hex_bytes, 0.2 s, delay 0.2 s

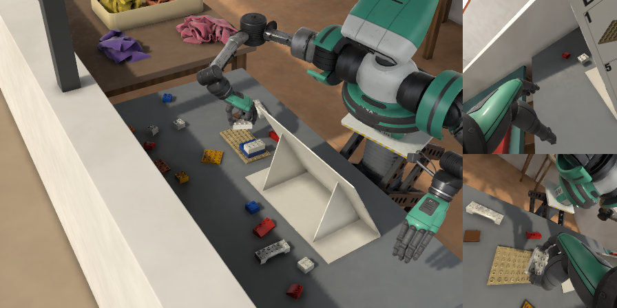R 39 1095 1526, 1 100 0, 100 -1 8, 36, tips 14 14 124, 13 85 125, 6 45 63, -10 43 56, -22 42 51. L 453 1041 943, 0 100 -1, 72 0 70, 96, tips 15 12 123, 21 -106 124, 4 -106 125, -13 -107 122, -28 -104 102. Base. Camera 1189, 0 63 78, 100 0 0

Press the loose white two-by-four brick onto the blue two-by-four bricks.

78482086E7FE806683C77800800800800800800800800800800800800800800800800800800800800800000800800800800800800800800800800800800800800800800800800
